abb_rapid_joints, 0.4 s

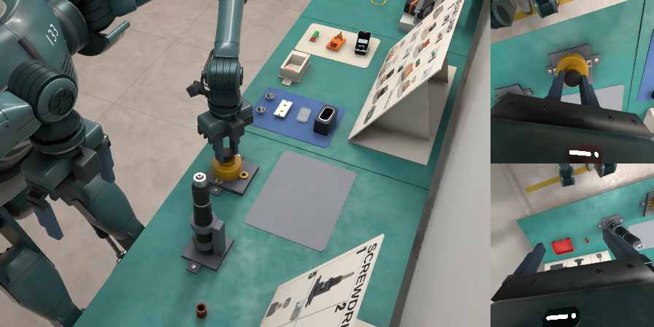R joints 116 45 -87 124 -63 97 -99, 323 -142 1088, 0 0 -100, 0 100 0, 110. L joints 105 57 -121 126 -94 70 -138, 359 229 873, 0 0 -100, 42 91 0, 29. Torso joints 372. Base. Camera 758 -466 1692, -31 61 -73, 89 46 1
T_ROB_R: MoveAbsJ [115.7,44.7,-86.8,123.9,-62.8,97.0,-98.5], vmax, fine, tool0;
T_ROB_R: g_MoveTo 110.0;
T_ROB_L: MoveAbsJ [104.9,57.3,-121.2,125.6,-94.4,70.2,-138.0], vmax, fine, tool0;
T_ROB_L: g_MoveTo 28.7;
Set_torso [372.1];
Set_base [0.0,0.0,0.0];

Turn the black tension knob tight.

T_ROB_R: MoveAbsJ [115.7,44.8,-86.8,123.9,-62.8,97.0,-98.5], vmax, fine, tool0;
T_ROB_L: MoveAbsJ [104.9,57.3,-121.1,125.7,-94.5,70.2,-139.0], vmax, fine, tool0;
T_ROB_L: g_MoveTo 41.7;
Set_base [-0.2,0.1,0.0];
